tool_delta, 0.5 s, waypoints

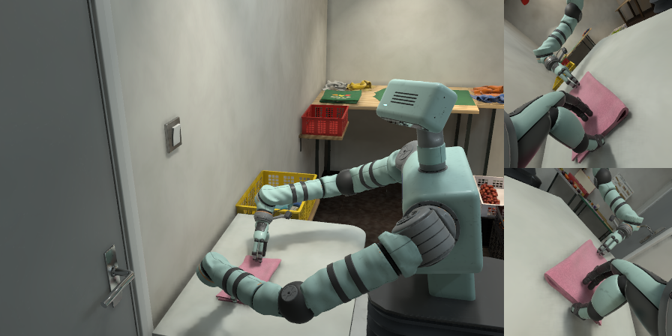R 1 863 1411, -5 99 -14, -34 -14 -93, 35, tips 13 15 104, 18 63 106, 3 63 105. L -72 863 1204, 6 99 14, -33 15 -93, 35, tips 13 -16 104, 17 -63 105, 4 -64 105. Base. Camera 997, -1 36 93, 100 3 0

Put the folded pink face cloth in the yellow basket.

R501498513500500500501t500500500i500500499m500500500 L499503513500500500501t500501500i500500500m500500500
